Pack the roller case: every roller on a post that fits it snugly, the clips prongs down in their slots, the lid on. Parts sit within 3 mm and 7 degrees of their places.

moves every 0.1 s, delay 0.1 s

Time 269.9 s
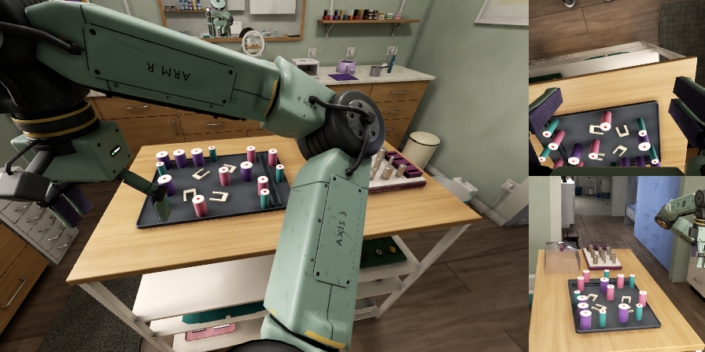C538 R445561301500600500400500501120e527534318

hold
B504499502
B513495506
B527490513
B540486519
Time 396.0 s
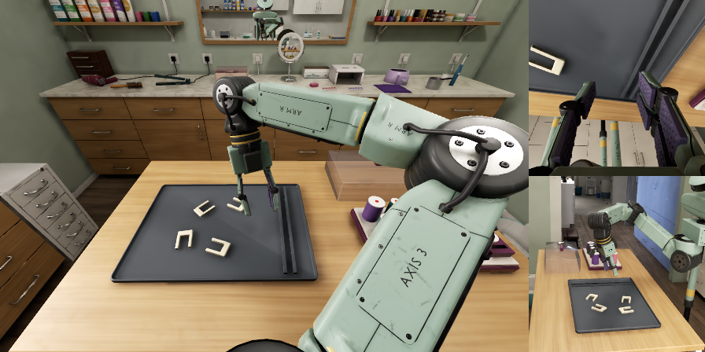C538 R493589333518593468596491527051e558536298

R434503496497506499500e458512540
R434506496497505500500
R432509495497505500500
R438513496498504500500
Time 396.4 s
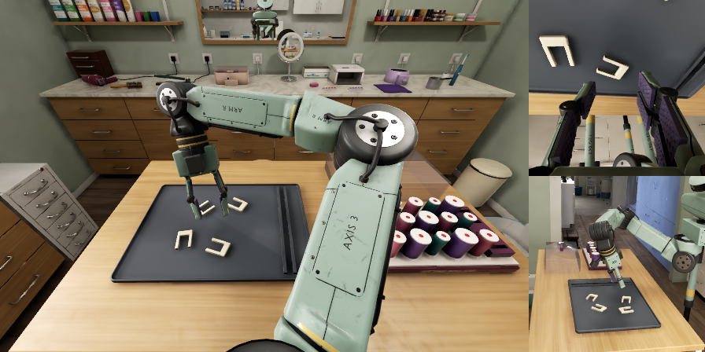C538 R468590331518591462597490520051e538538315

R453519497
R473521499500502501500
R488514500
hold
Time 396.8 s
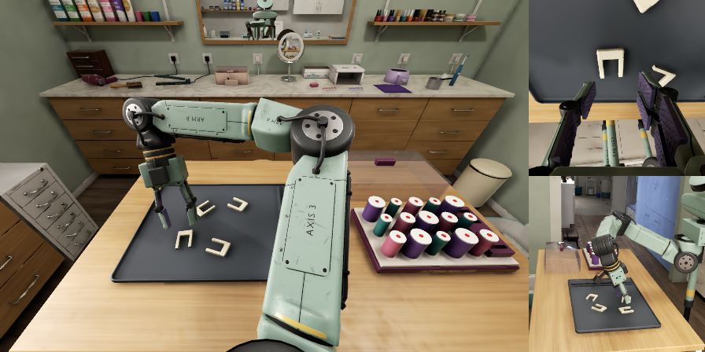C538 R447598330517590459598489516051e522542323

R500501500
hold
R500502500
R500509501500499500500
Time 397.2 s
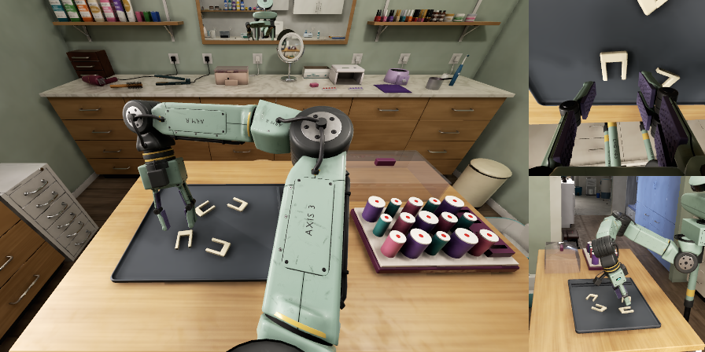C538 R447599330516590460598490516051e522542324

R501517501
R501520501
R500519500
R500513500
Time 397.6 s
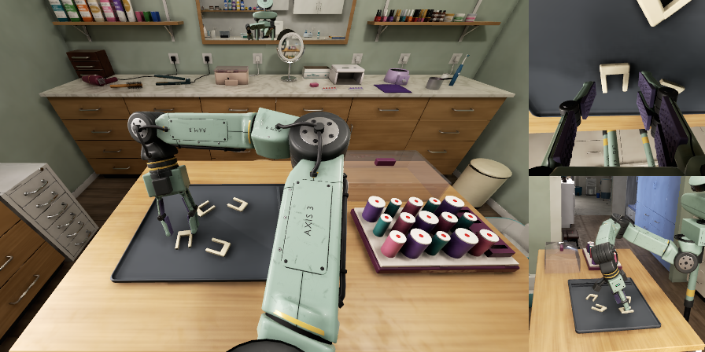C538 R447606330516590460598490517051e522545325

R500508500500500500478
hold
R500501500
hold
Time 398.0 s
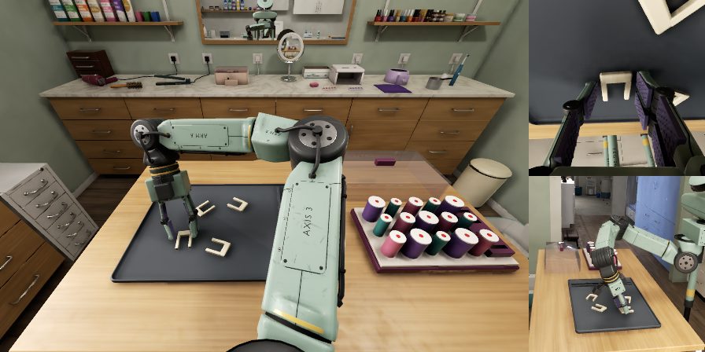C538 R447609330516590460598490517043e522547326

hold
hold
hold
R501487501501500499500
